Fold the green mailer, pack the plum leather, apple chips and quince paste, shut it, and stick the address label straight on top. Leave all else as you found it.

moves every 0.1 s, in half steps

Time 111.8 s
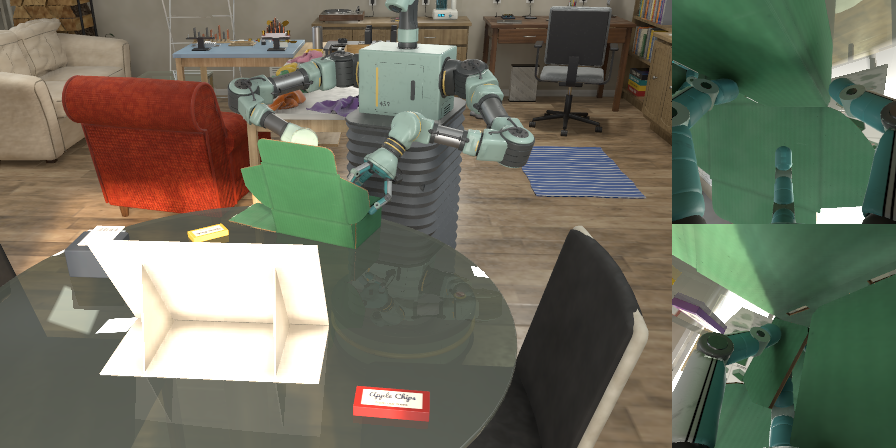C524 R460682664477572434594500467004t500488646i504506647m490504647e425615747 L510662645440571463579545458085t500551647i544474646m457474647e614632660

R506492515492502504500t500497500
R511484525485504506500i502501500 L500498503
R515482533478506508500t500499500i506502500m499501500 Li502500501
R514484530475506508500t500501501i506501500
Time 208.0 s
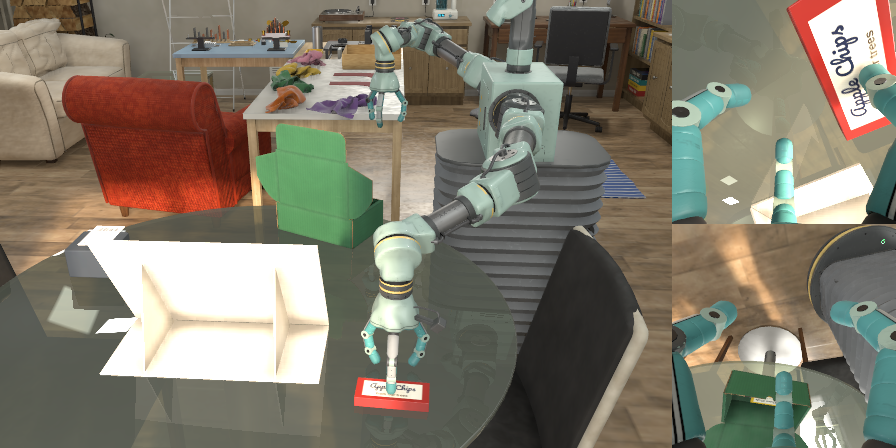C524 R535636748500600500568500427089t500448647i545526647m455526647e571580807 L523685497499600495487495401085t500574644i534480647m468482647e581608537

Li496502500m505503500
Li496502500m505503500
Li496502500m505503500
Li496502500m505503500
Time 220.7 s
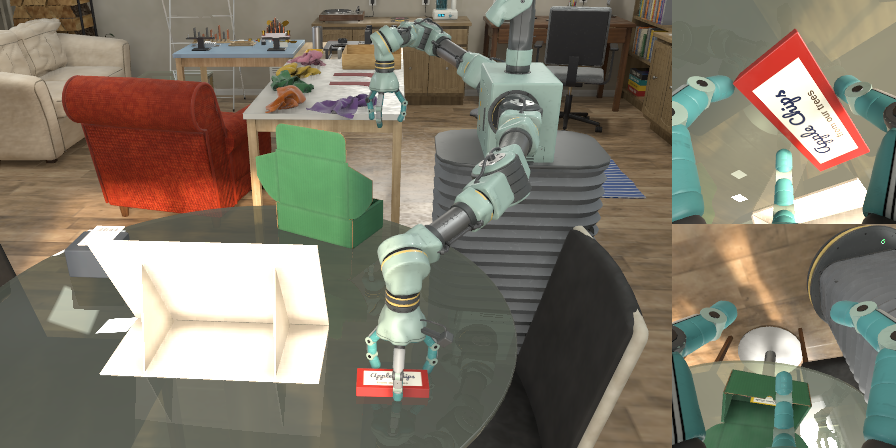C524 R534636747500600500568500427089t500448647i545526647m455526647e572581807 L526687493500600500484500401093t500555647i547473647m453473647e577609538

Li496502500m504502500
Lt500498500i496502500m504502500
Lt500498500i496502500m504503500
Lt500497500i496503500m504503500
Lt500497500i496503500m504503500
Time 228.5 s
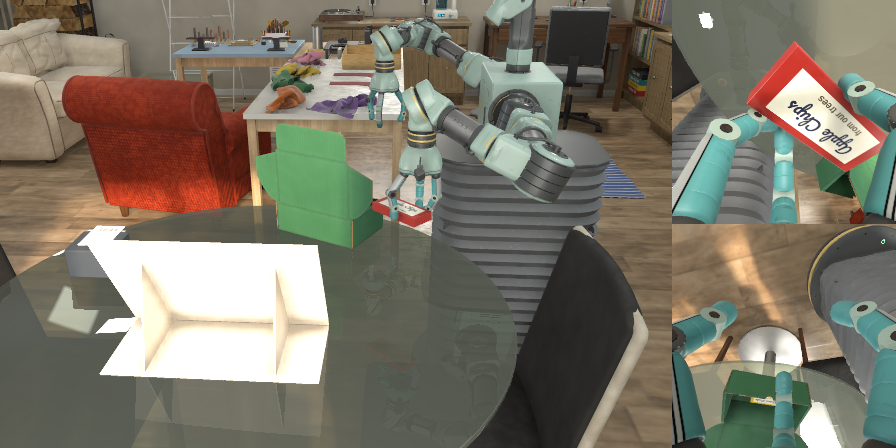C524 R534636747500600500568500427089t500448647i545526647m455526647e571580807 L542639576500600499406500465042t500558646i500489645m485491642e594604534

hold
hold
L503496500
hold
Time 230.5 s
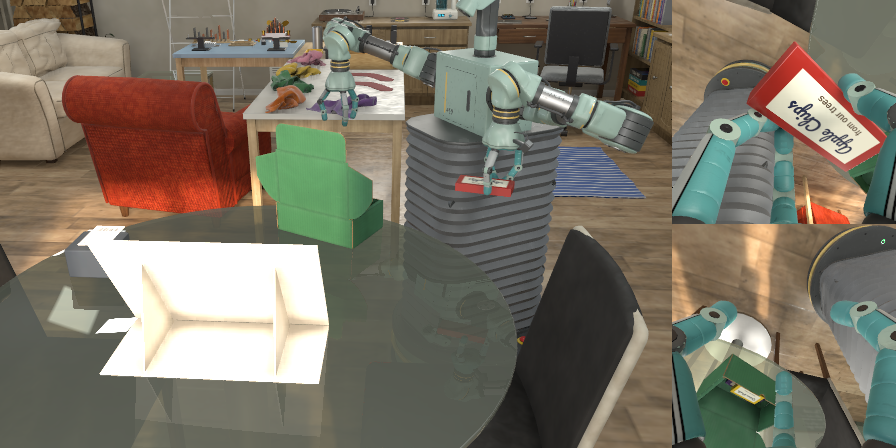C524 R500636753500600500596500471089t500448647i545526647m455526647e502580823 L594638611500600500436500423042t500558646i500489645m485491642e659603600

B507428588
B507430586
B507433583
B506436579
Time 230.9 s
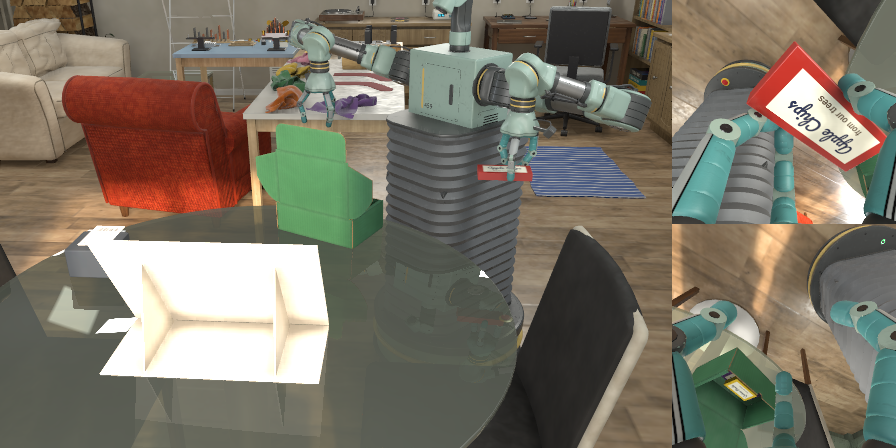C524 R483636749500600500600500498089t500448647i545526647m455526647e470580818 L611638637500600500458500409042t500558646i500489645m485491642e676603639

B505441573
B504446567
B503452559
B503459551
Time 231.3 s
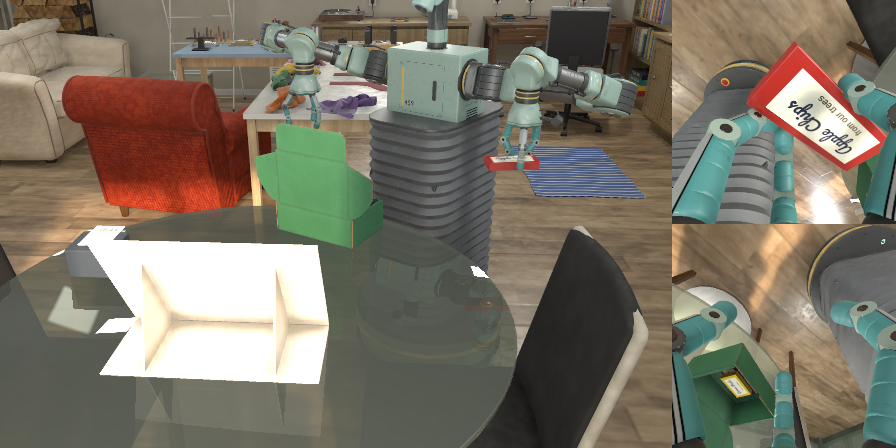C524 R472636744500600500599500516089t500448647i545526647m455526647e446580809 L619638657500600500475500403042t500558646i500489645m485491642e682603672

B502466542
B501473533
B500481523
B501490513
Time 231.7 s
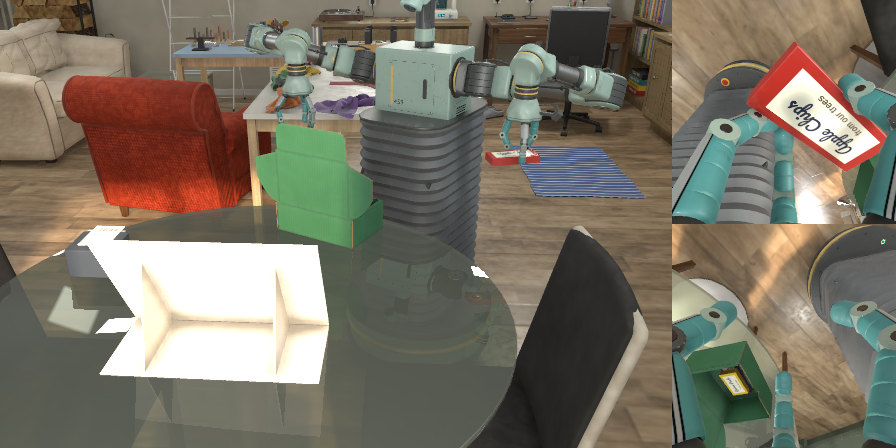C524 R467636741500600500597500524089t500448647i545526647m455526647e434580802 L621638666500600500484500401042t500558646i500489645m485491642e683604689

hold
L504500498
hold
hold
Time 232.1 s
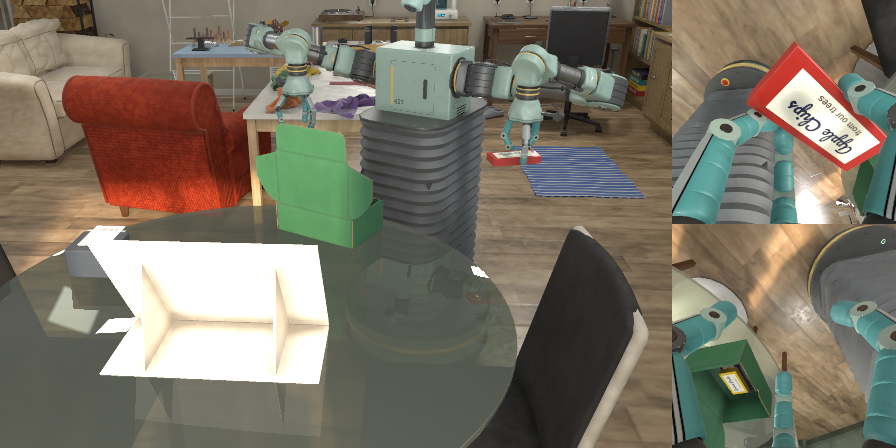C524 R468636740500600500597500525089t500448647i545526647m455526647e433580802 L622638666500600500484500401042t500558646i500489645m485491642e683603690

hold
hold
hold
hold
hold
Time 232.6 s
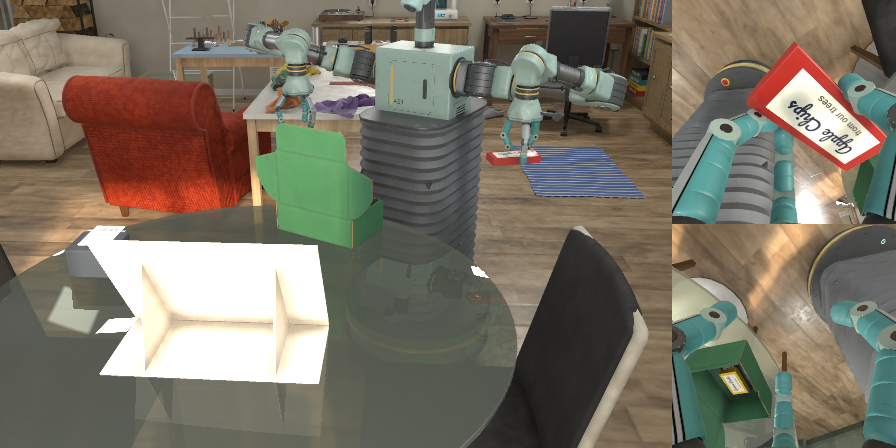C524 R468636741500600500597500525089t500448647i545526647m455526647e433580802 L621638666500600500484500401042t500558646i500489645m485491642e683603690

R490494490496492499500t500508500i493496500m507496500 L455504502500508500500
R482490475490484497500t500512500i490494500m510494500 L411510501500516500500
R471488463487478494500t500512500i490494500m510494500 L371516500500522500500
R468490458487476494500t500512500i490494500m510494500 L358516499500524500500
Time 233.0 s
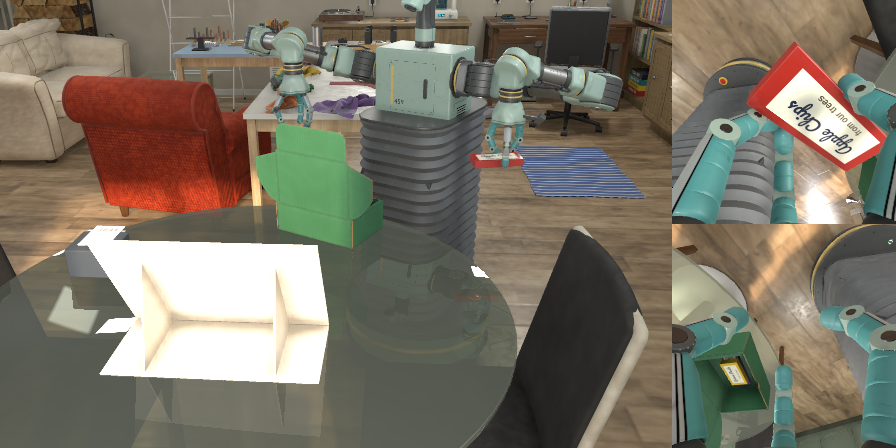C524 R465634736502600496595499533067t500459647i536521647m464521647e433582802 L608640666501600500476500403042t500558646i500489645m485491642e675601682

R468488458487476494500t500513500i489494500m511494500 L358516499500524500500
R472488459487476494500t500513500i489494500m511494500 L359516501499524502500
R473486460485476496500t500502499i497499499m502499499 L361518502499524502500
R473486460485476496500t500506498i493496498m507496498 L361518502499524502500
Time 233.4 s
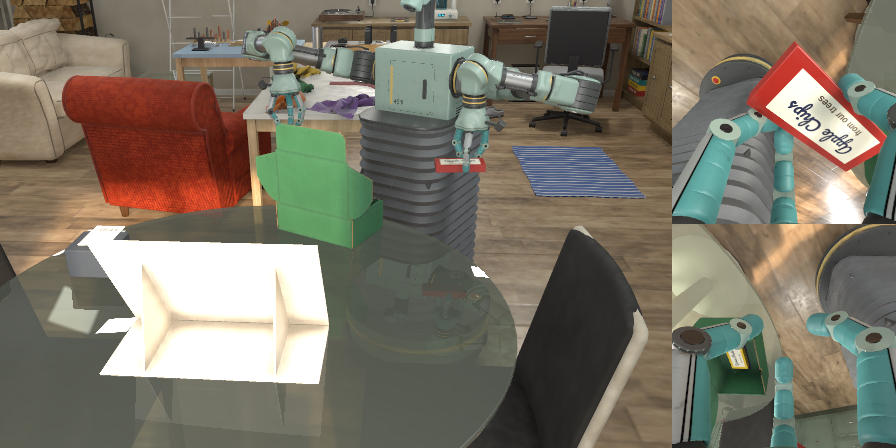C524 R460633729506599489589499545046t500470647i527516647m473516646e432586800 L584644665501600500463500407042t500558646i500489645m485491642e655599667

R471486460485476496500t500501500i498499500m502499500 L359518501499524502500
R470486457487476494500t500506499i494496499m506497499 L361518499499524502500
R470488457487476494500t500507498i492495497m508495497 L359518501500524503500
R472488459484476494500t500500501i499499500m501500500 L362516500500524503500
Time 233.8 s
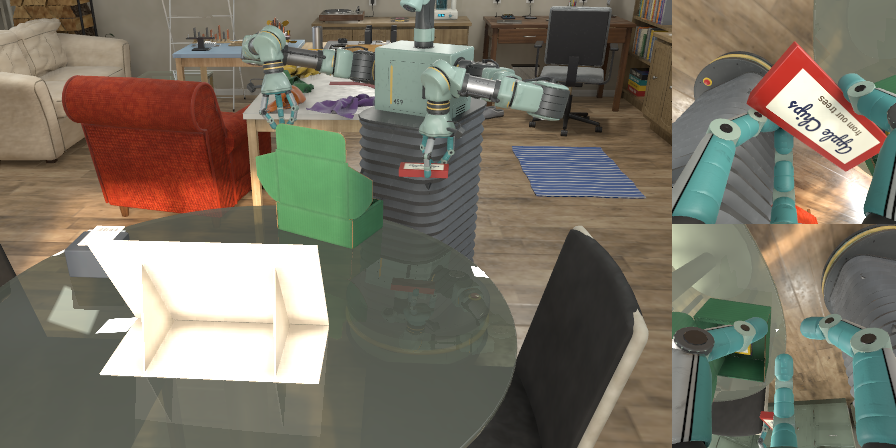C524 R455631721512598483582500557031t500477645i520512645m480512645e431589798 L561647665501600500450500413042t500558646i500489645m485491642e632600657

R472488459484476494500t500502500i496498499m504498499 L362516500500524503500
R472486459484476494500t500496501i504502502m496502502 L362516500499524502500
R472486459485476496500t500499501i502501502m498501502 L362518500500524500500
R472486459485476496500t500498501 L361518499500524500500
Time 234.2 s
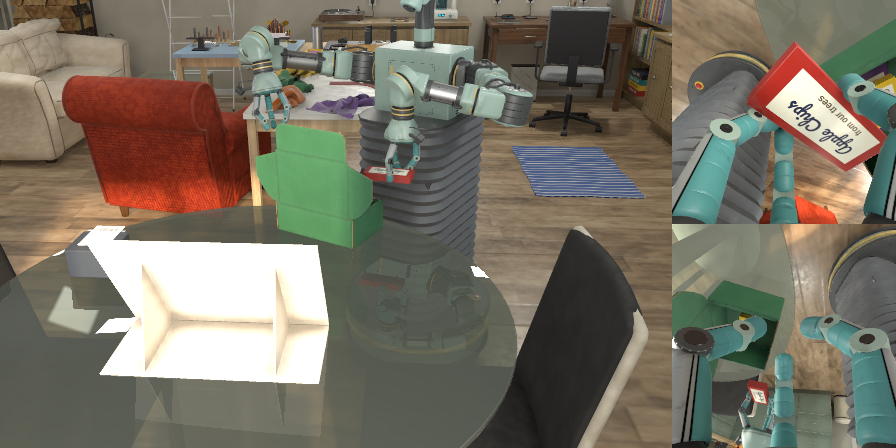C524 R451629715517596477575503567035t500474646i521512646m478513646e431593795 L541650665501600500440501420042t500558646i500489645m485491642e609603654

R473486457485476496500i501501501 L361518499499524502500
R473486457487476494500 L364518499499524502500
R473486457487476494500 L365520500499524502500
R473488457487476494500 L372526498499522502500
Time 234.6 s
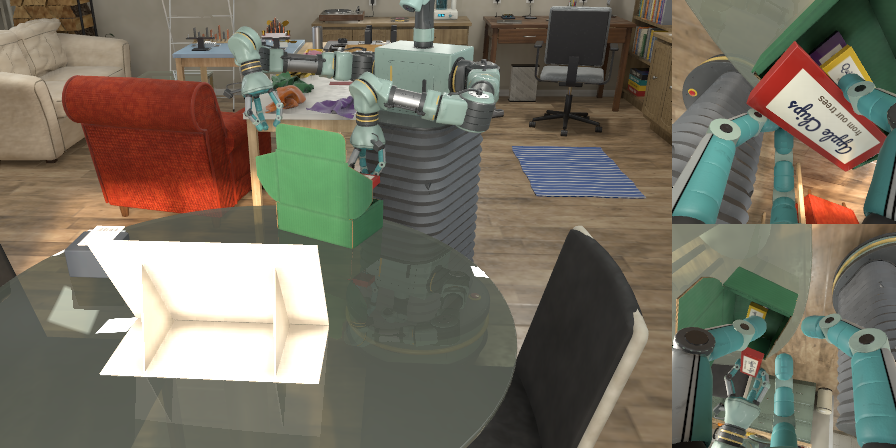C524 R446627707525593472563506577037t500474647i522513647m477513647e432595790 L515654664501600501429501430042t500558646i500489645m485491642e587607657

R473486457485476496500 L393544497499518502500
R475488458485476496500 L421564495499514502500
R483490470 L455580494
L479586493
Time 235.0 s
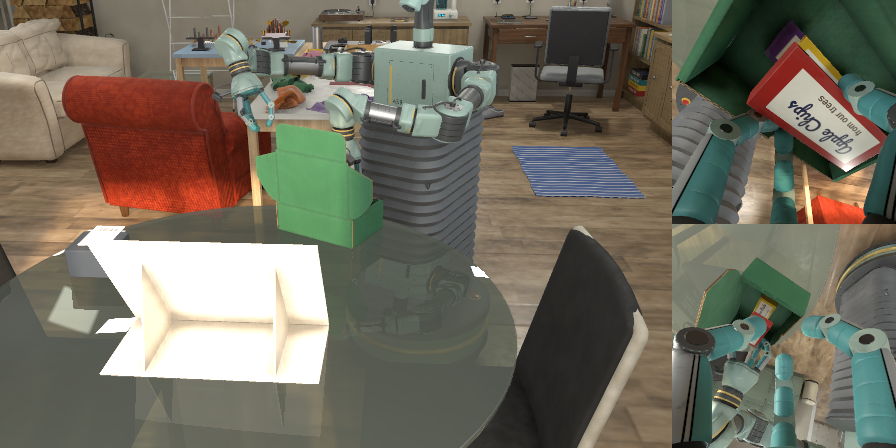C524 R441626700531590469554510584037t500474647i522513647m477513647e433597784 L502665663501600501424501435042t500558646i500489645m485491642e572615663

L497582495e492576516
L500572497
L501556498
L503540500
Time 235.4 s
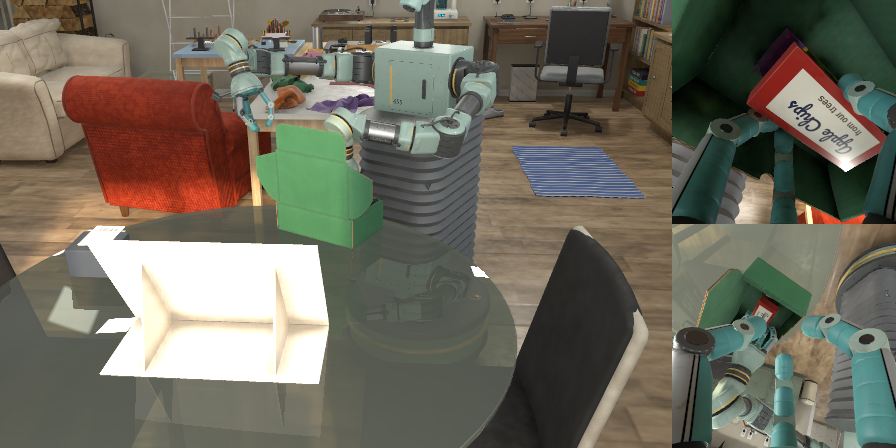C524 R441626700530590469554511584037t500474647i522513647m477513647e433597784 L501677663501600500424501436042t500558646i500489645m485491642e571626665

L503522500
hold
R504496501
hold
hold
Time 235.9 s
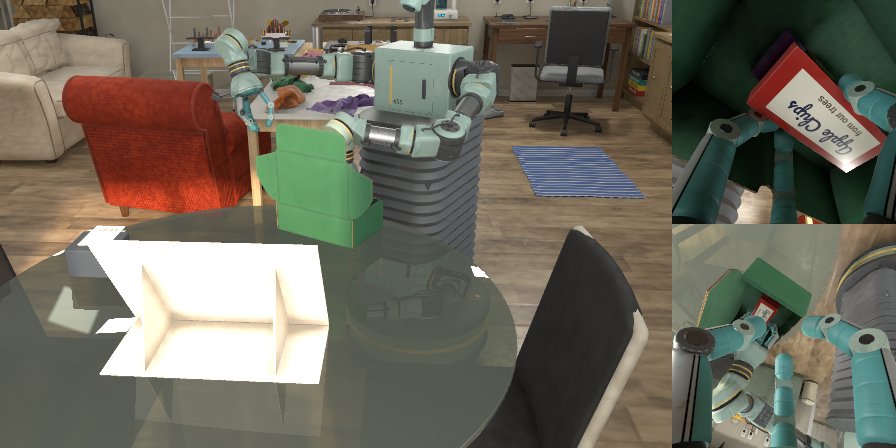C524 R441626700530590469554511584037t500474647i522513647m477513647e433597784 L501679663500600500424500435042t500558646i500489645m485491642e571628666

hold
hold
R506496499
R507496498
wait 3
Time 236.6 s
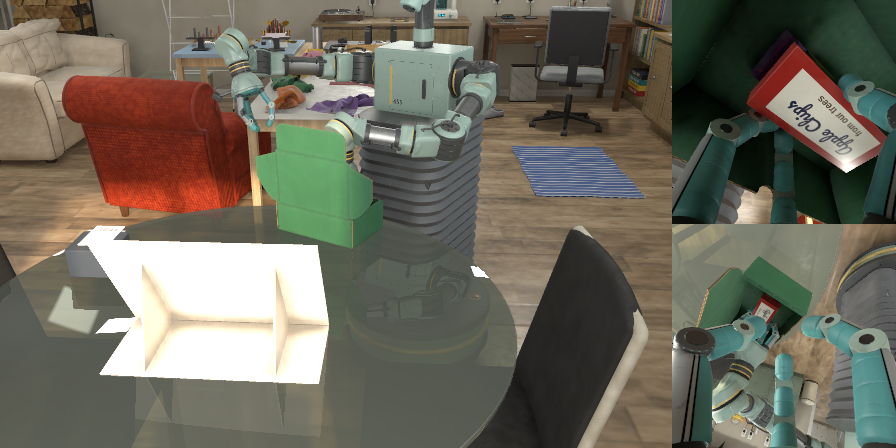C524 R442626700530590469554511584037t500474647i522513647m477513647e433597783 L501679663500600500424500436042t500558646i500489645m485491642e571628666

R502496501 Li494512494m499500500
Lt500491500i506505500m491495503
Lt500499501i531490505m474485506
Lt500504500i547479503m463479504
Lt500506500i547478499m468482501
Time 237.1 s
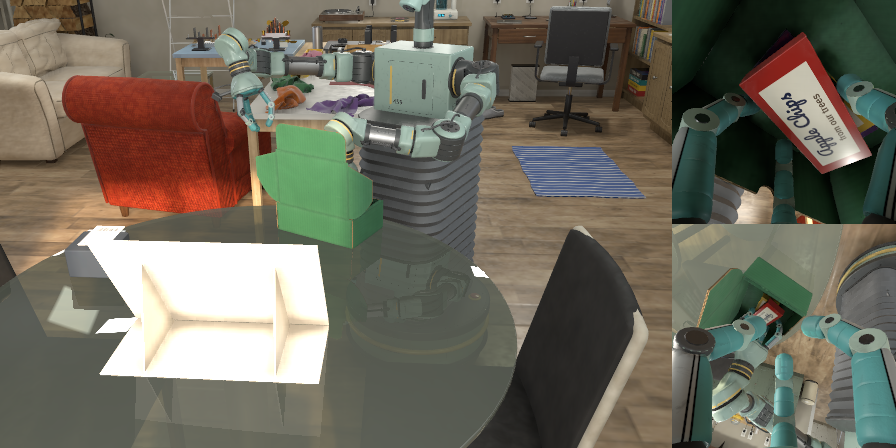C524 R442626700530590469554511584037t500474647i522513647m477513647e433597783 L501679663501600500424500435081t500559647i531477650m459476648e571628666

L502496501i535486496m481489499
Li517496497m492495499
Li506501499m496497499
L503496503m496497499
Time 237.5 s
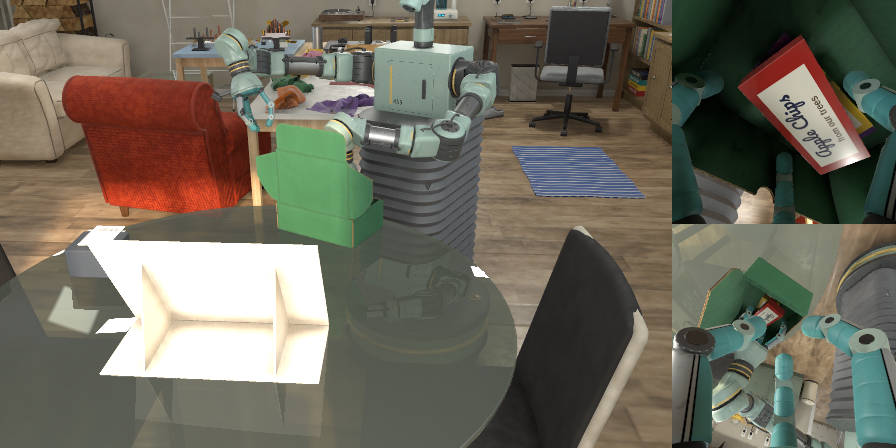C524 R442626700530590469554511584037t500474647i522513647m477513647e433597783 L501679662501600500424501435108t500563647i555468646m447470647e571628666

hold
hold
Lm498498500
Lm498498500
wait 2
L503494503
L503488503
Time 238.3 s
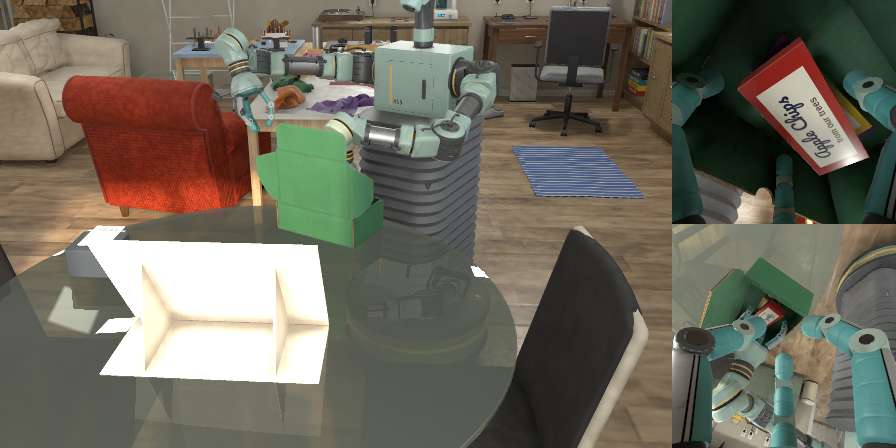C524 R442626700530590469554511584037t500474647i522513647m477513647e433597783 L501679663501600500424501435110t500563647i554469646m445469647e571628666

L503468503
L503440503m500498499
L503408503
L509384502502500501500t500496500i496502500m503501500
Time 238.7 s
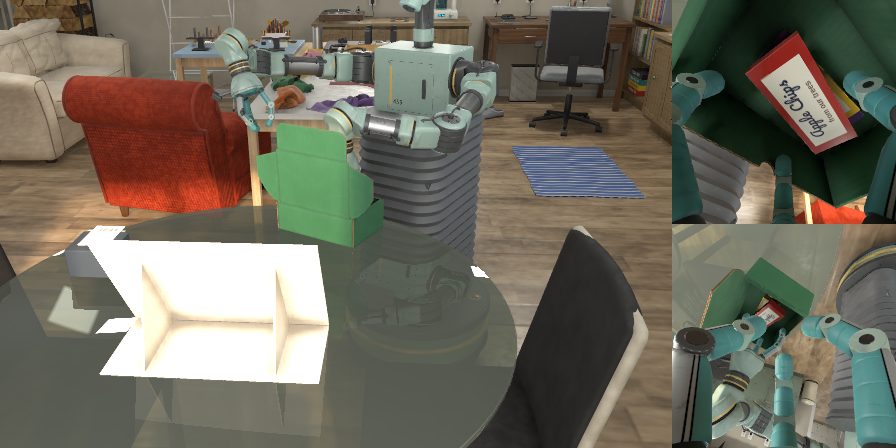C524 R442626700530590469554511584037t500474647i522513647m477513647e433597783 L501672663501600500424500435110t500563647i554469646m445468646e571622665

L521374494502498504500t500488500i489506500m510507500
R504498498 L540378483504494508500i489506500m511508500
R504498485 L565396463509490515500i489506500m511507500
R503500471 L586416446512486520500t500496500i489506500m511506500
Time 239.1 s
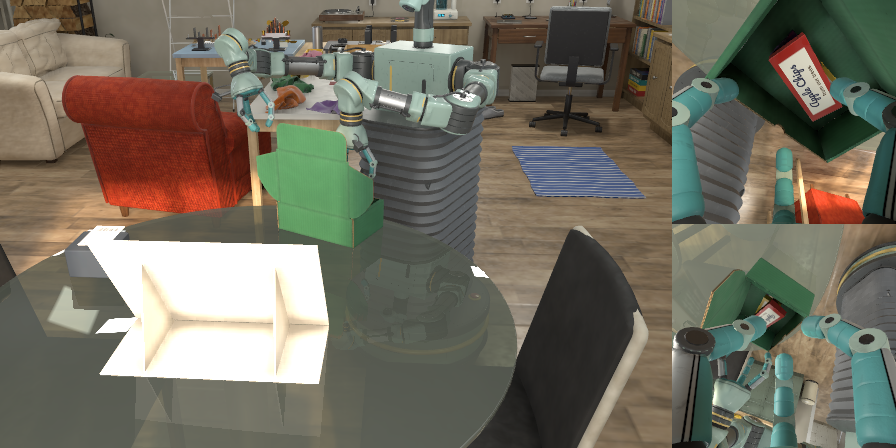C524 R442626699531590469554511584037t500474647i522513647m477513647e433597783 L507650660495600502426498433085t500551647i543475646m456475646e577609661

R502500460 L600430435514484524500t500497500i490506500m511506500
R503500456 L606436432512482526500t500496500i490506500m511506500
R502500457 L607436430512482526500t500491500i490506500m510506500
R500500459 L606436432515482526500t500488500i490506500m510506500
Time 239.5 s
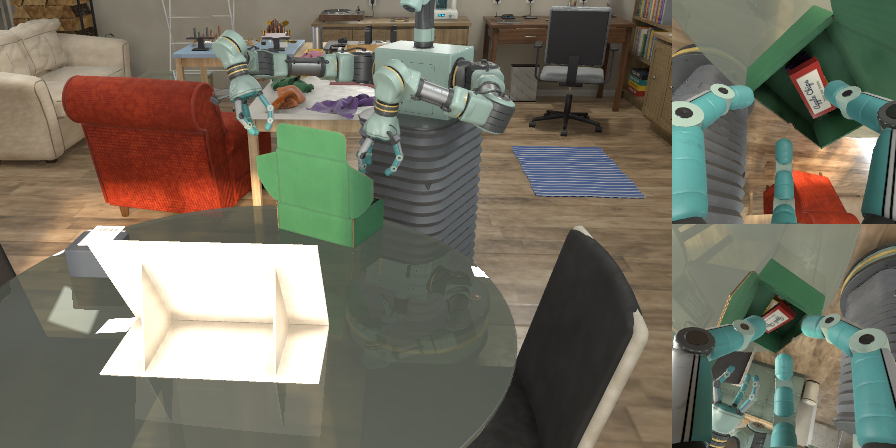C524 R442626691531590469554510584037t500474647i522513647m477513647e435597776 L524640648480598508434493425062t500544647i531482647m468482646e598607655

R499500457 L606436432515482526500t500488500i490506500m510506500e609504494
R499500457 L601438431515482526500t500488500i496503500m504502500
R500500456 L579442423514484524500t500488500i496502500m504502500
R500500456 L547448414511484522500t500498499i497502499
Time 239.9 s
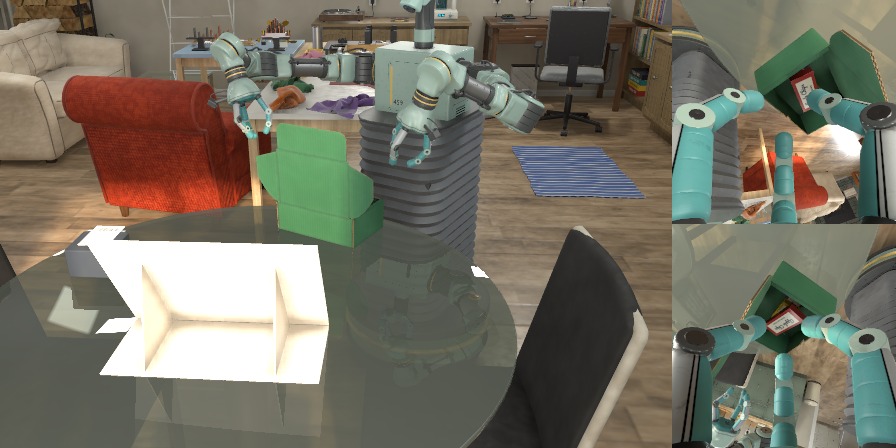C524 R441627685531590469554510584037t500474647i522513647m477513647e439597768 L537631638467593513442491419043t500531647i525486647m475485646e616607655

R499500457 L495464418507490516500t500497499i491505498m509505498
R497502459 L449482427t500499500i499501500m501500500
R497502459 L415498440502498504500t500493499i496502498m504502498
R498502462 L404502450t500499501i503498501m498499501
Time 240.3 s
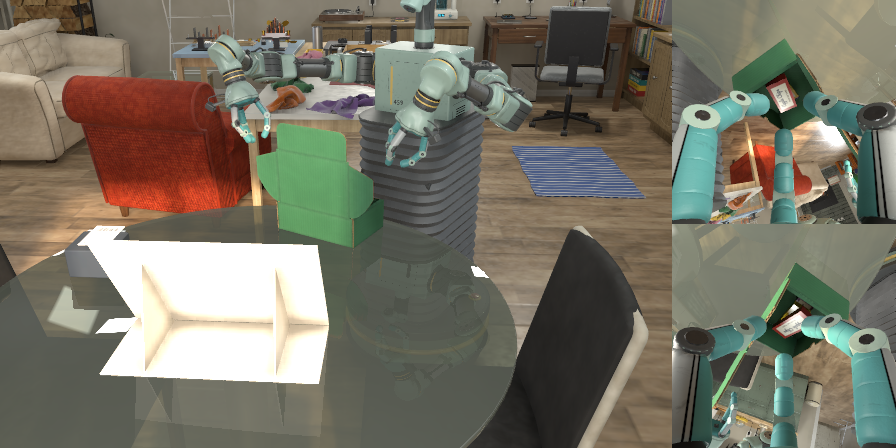C524 R441627677531590469554510584037t500474647i522513647m477513647e443596760 L533627625459590515446490416034t500528646i520488646m479487646e608605654

R500500474 L429502467t500499500i499500500m501501500
Lt500498499i496502499m505503499
R503496500 Lt500499500i502499501m499499501
hold
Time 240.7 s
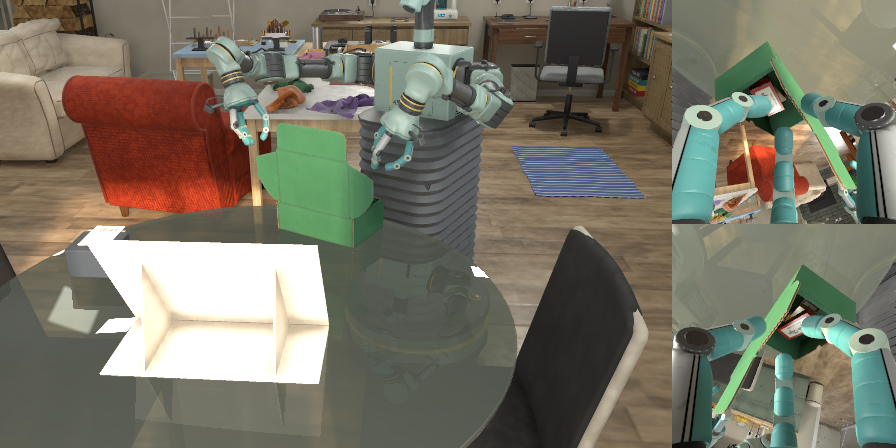C524 R441628674531590469554510584037t500474647i522513647m477513647e446595756 L524628620459590516446490416029t500525645i518489645m481489645e596603655

hold
hold
Lm499500500
hold
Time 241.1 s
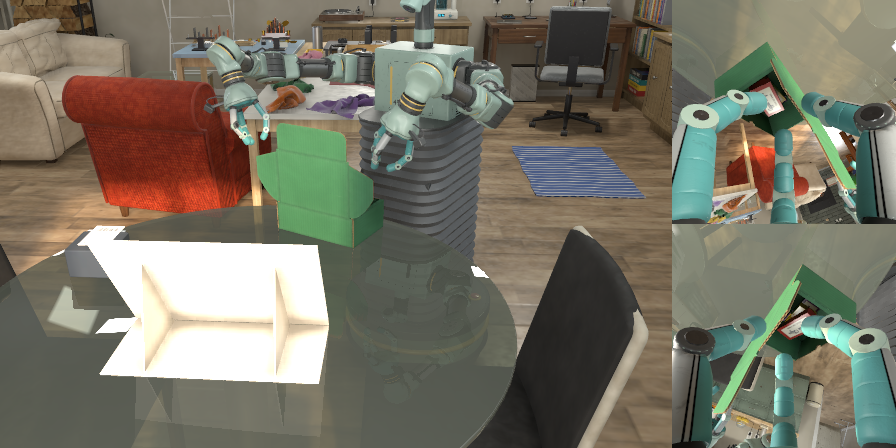C524 R441628674530590469554511584037t500474647i522513647m477513647e446595756 L524628620459590515446490416036t500526646i522487647m478487647e596603655

R501498506 L502498504
hold
hold
L503498503
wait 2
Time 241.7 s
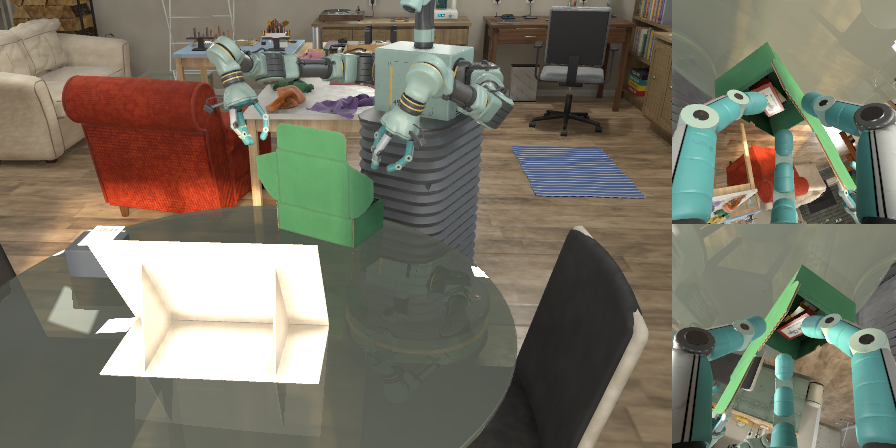C524 R440628674530590469554511584037t500474647i522513647m477513647e446595756 L524628620459590515446490416036t500526646i522487647m478487647e596603655

R508516499500498500500 L494514508
R512532495 L487530513
R518546491e503524490 L480544518
R517546488 L479546516
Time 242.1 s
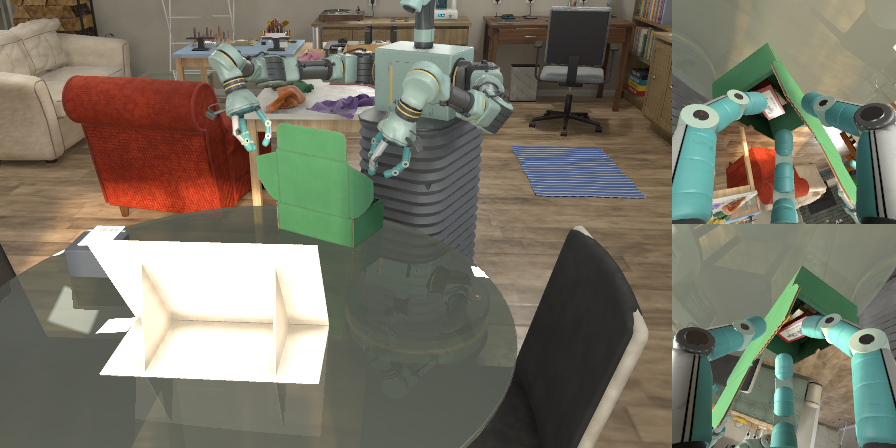C524 R442633672531590470553510584037t500474647i522513647m477513647e446598755 L522633622459590515446490416036t500526646i522487647m478487647e596606655

R517542488 L481542513
R516540490 L483540512
R516538490 L484538510
R515534491 L484536510
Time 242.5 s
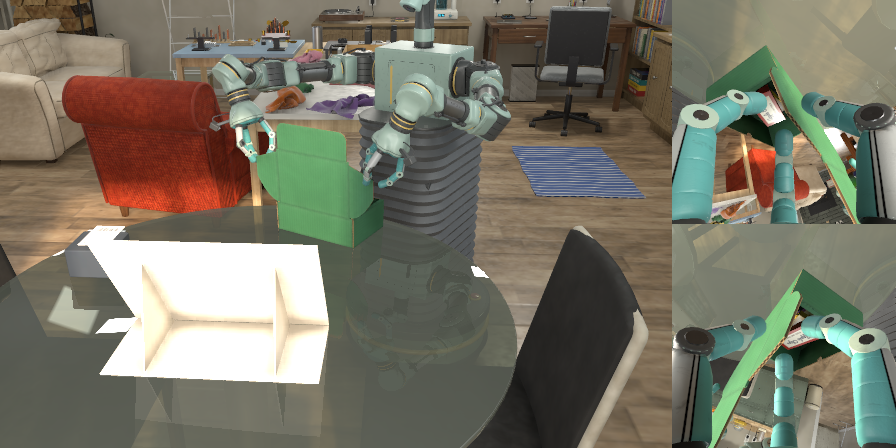C524 R444640670531590469553510584037t500474647i522513647m477513647e446602755 L519640623459590515446490416036t500526646i522487647m478487647e595611656

R512524495 L488524508
hold
hold
Rt500505500i496497500m504497500 Lt500497500i496502500m504502500
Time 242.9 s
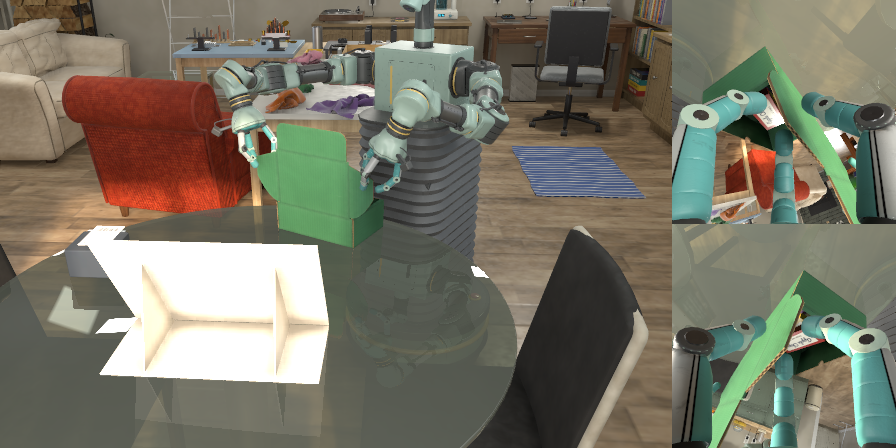C524 R445642669531590469553510584036t500474647i522513647m477513647e446604755 L518643624459590515446490416036t500526646i522487647m478487647e594613656

Ri495497500m505497500 Lt500496500
Rt500506500m505497500 Lt500496500i496503500m504502500
Rt500506500i495497500m505497500 Lt500496500i496503500m504503500
Rt500505500i495497500m505497500 Lt500496500i496503500m504503500
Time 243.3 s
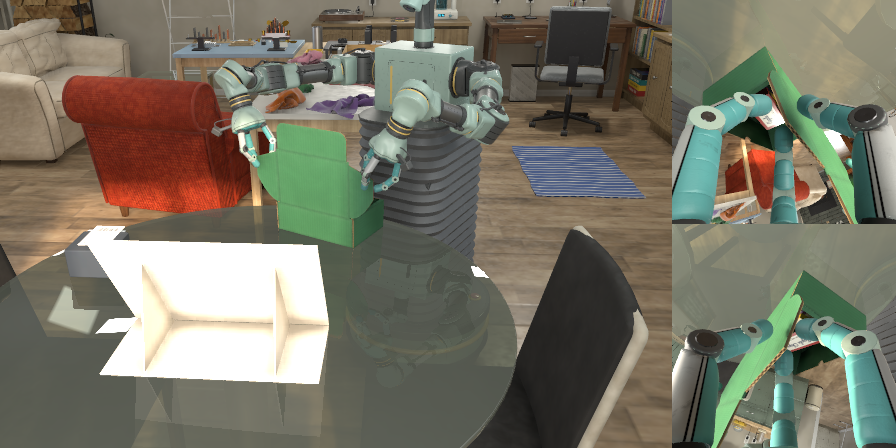C524 R445642669531590469553510584025t500480647i518510647m482510647e446604755 L518643624459590515446490416026t500522646i518490647m482489647e594613656

Rt500505500i495497500m505497500 Lt500496500i495502500m504503500
Rt500505500i494497500m506497500 Lt500496500i495502500m505502500
Rt500505500i494497500m506497500 Lt500496500i495502500m505502500
Rt500505499i494497499m506497499 Lt500496500i495503500m505502500
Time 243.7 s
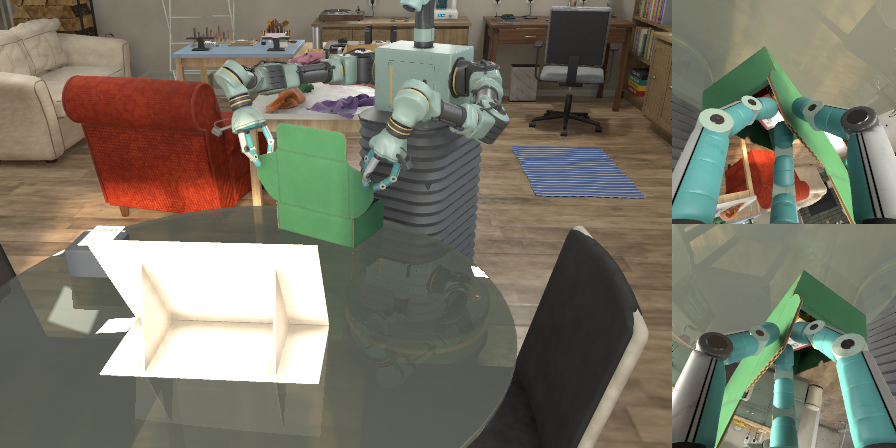C524 R445642670531590469553510584012t500487647i512507648m488507647e446604755 L518643624459590515446490416015t500517646i513492647m487492647e594613656

Rt500505500i494496499m506497499 Lt500496501i495503500m505503500
Rt500505500i494496499m505497499 Lt500496501i495503500m505503500
Rt500499500m500499500 Lt500495500i495503500m505503500
Rt500504498i496496497m504497498 Lt500494500i495503500m505503500
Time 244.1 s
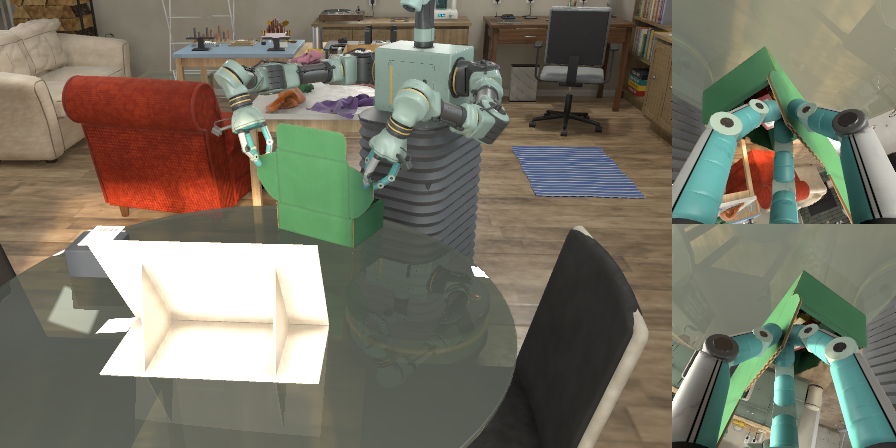C524 R445642670531590469553510584004t500488648i507505648m492505647e446604755 L518643624459590515446490416004t500512647i507495648m492495647e594613656

Rt500509495i490493493m510493494 Lt500497498i497503498m503502498
Rt500514492i486491489m516490489 Lt500492496i491506494m509505494
Rt500514492i486490489 Lt500488492i485510488m514509489
Rt500514492i486490490m515490489 Lt500486492i484510488m516509489
Rt500514493i485490489m516490489 Li484510488m516509489
Li484510489
hold
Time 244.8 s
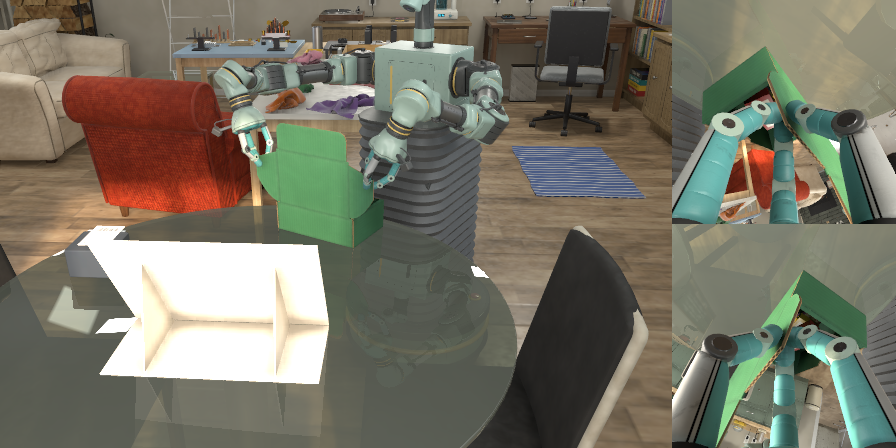C524 R445643669531590469553510584000t500490646i505504646m494504646e446604755 L518643624459590515446490416000t500510646i505496646m494496646e594613656

hold
hold
hold
R502494504 L503494503
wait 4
R505496507500508500500 L505496507500490500500
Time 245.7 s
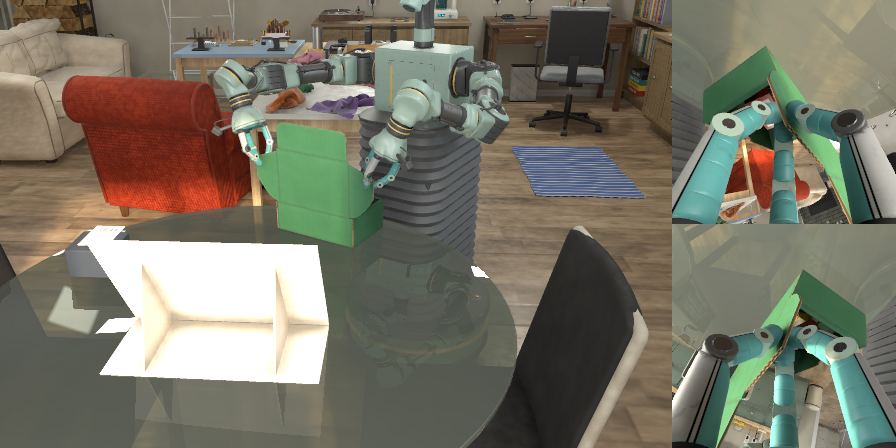C524 R445642670531590469553510584000t500490647i505505646m494504646e446604755 L518642624459590515446490416000t500510646i505496646m494496646e594613656

R507498511500516500500 L507496511500482500500
R510498513500522500500 L510496513500476500500
R510498516500526500500 L510496516500474500500
R514496517500534497500 L510498519502468501500
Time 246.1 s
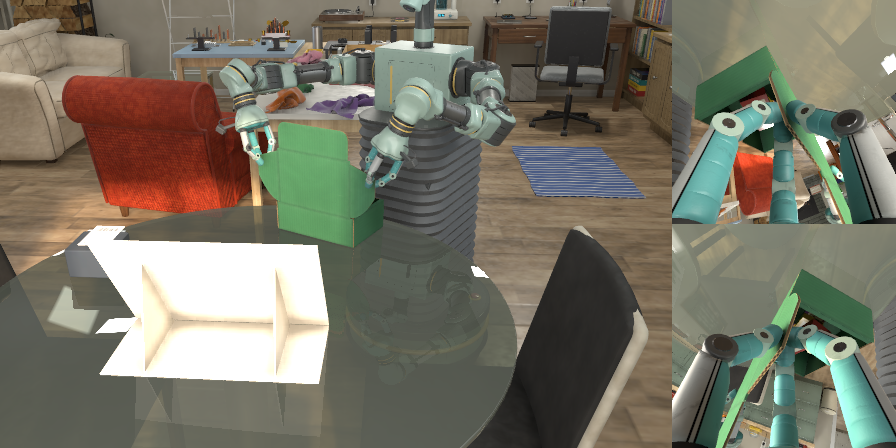C524 R447642671527590466563510577000t500490647i506504646m494504646e443604759 L519642625458590510458490410000t500510646i506496646m494496646e599614655

R518498520500542497500 L509498523503460500500
R522496521500548497500 L508496528503454500500
R525496520501550498500 L507496532503450500500
R526496519503550497500 L505496532503450500500
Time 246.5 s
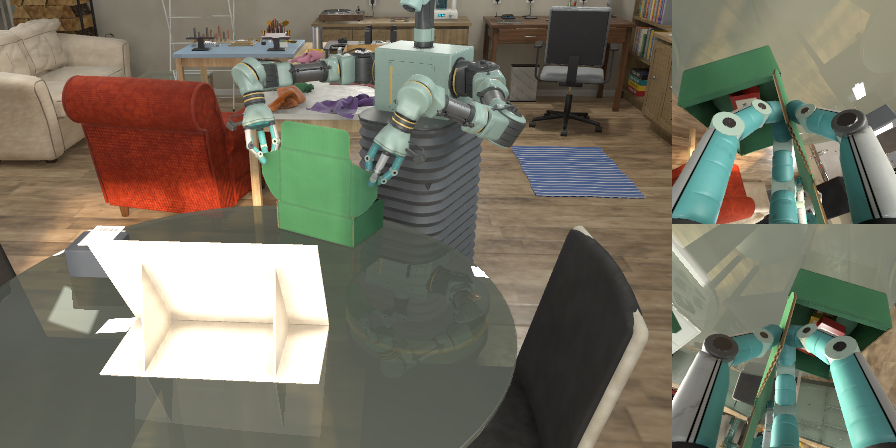C524 R449642673519590461579509561000t500490647i506503646m495505646e439604766 L520642628457590501478491403000t500510646i506497646m495495646e605615655

R529498516503550497500 L502496533504450501500m514510490
R530498514501550496500 L499498533504450501500
R532496511501550496500 L496496533504450501500t500486493
R535496508501550496500e502474501 L494496536504450501500
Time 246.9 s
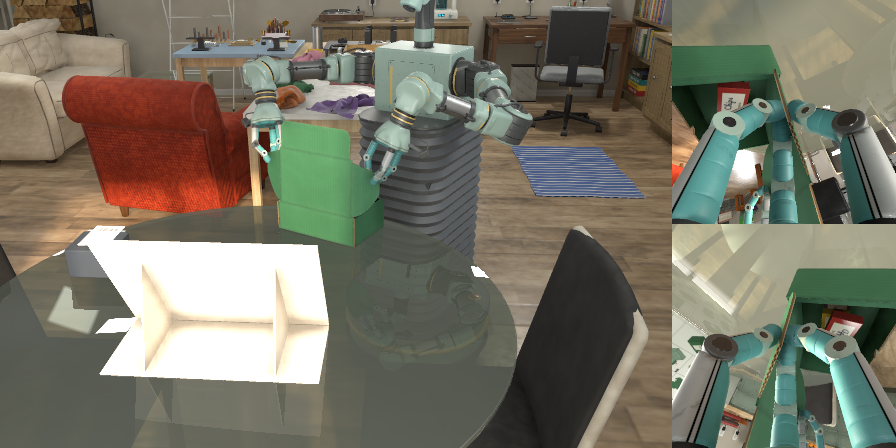C524 R453642676508590458594507532000t500490647i507503646m496505646e437602770 L521643633458590489511493401000t500511647i507498646m496496645e609614655

R536496506501548496500 L491496536506450499500
R536498504501548496500m514490490 L489498535506450499500
R536498504502548494500 L489498532506452499500
R536498501504550495500 L486498533506452499500
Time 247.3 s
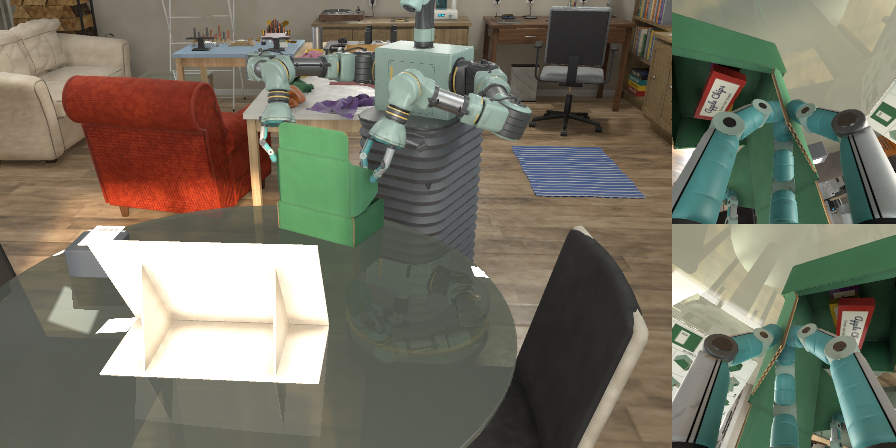C524 R457643677498591458600504505000t500490647i506503646m495504646e438597769 L520643638463591480538496408000t500511647i506498646m496496645e609611654

R534498500504550495500 L485498531504452498500
R534498497504550495500 L483498530504450498500
R532498495504550495500 L483498527506450499500
R532500495504550495500 L481500526506450499500
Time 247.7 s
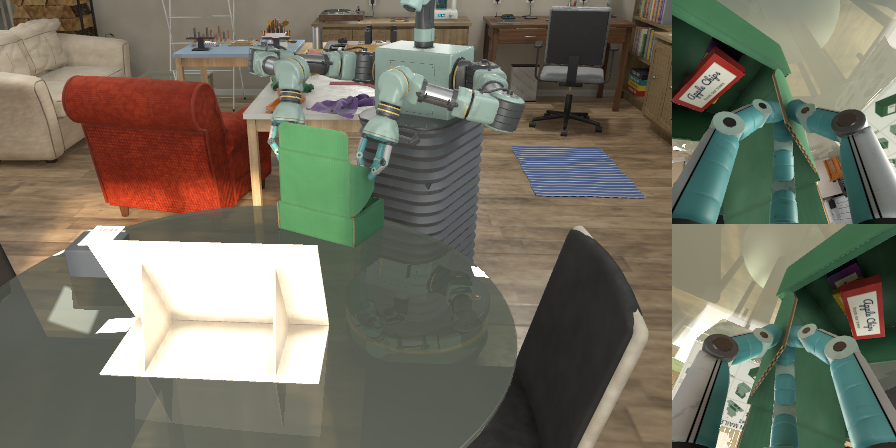C524 R462643677489592461597502477000t500490647i506503646m495504646e441592765 L517643642470592473563498422000t500511647i506498646m495496645e604606655

R532500493504550495500 L480500525506450499500
R532500493502550494500 L478500523506450499500
R529500490502550494500 L477500522507450498500
R527500489502548494500 L477502522507452498500
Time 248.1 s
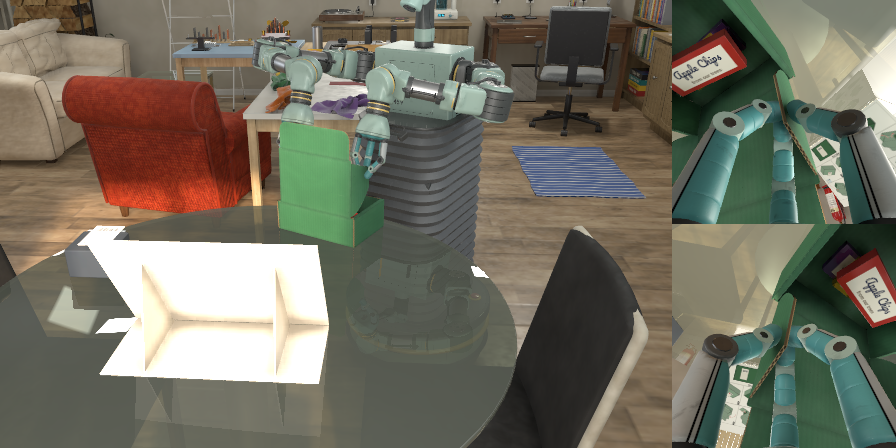C524 R466643675481592467587500450000t500490647i506503646m495504646e446586759 L514643645479593469582500443000t500511647i506498646m495496645e597601655

R526502490503546497500 L479502519506454499500
R526510503494532501500 L491510524496468505500
R524518518485516509500 L506518528485484511500
R524528530479502513500 L517528532477498515500e528534492
